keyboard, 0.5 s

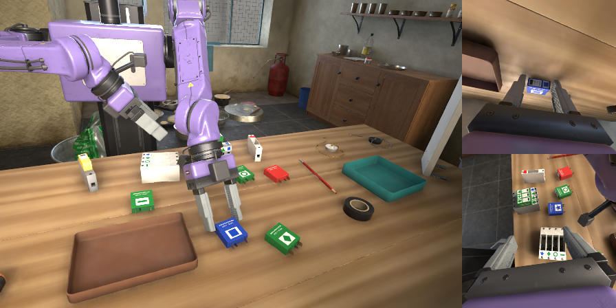R -166 256 600, 61 74 28, 42 0 -91, 94. L 10 364 400, 30 83 -47, 84 0 55, 52. Camera 382, 3 47 88, 100 -7 0

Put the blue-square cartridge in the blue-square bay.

L> r22 w1 i1 q1 x22
